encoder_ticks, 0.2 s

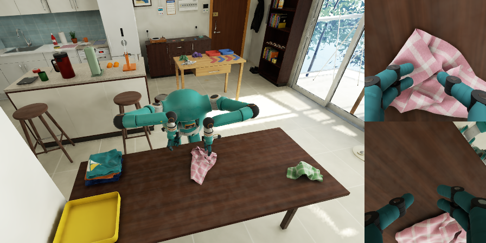R joints 130 76 -73 131 112 -91 -54, 381 -153 115, 0 -1 -100, -75 66 -1, 33, tips 0 -25 145, 12 25 147, -12 25 147. L joints 127 58 -79 120 -80 87 82, 429 73 60, 3 1 -100, 99 -13 3, 34, tips 0 26 145, 12 -25 147, -12 -25 147. Torso joints 313. Base. Camera 1296 -240 959, -81 14 -58, 20 98 -5
3528,2914,1220,3538,3320,1011,1434,33,0,-25,145,12,25,147,-12,25,147,3498,2711,1148,3409,1142,3033,2979,34,0,26,145,12,-25,147,-12,-25,147,313,0,0,2048

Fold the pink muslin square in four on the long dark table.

3517,2914,1233,3548,3320,1013,1354,34,0,-26,145,12,25,147,-12,25,147,3506,2706,1140,3407,1150,3029,2886,34,0,26,145,12,-25,147,-12,-25,147,313,0,0,2048
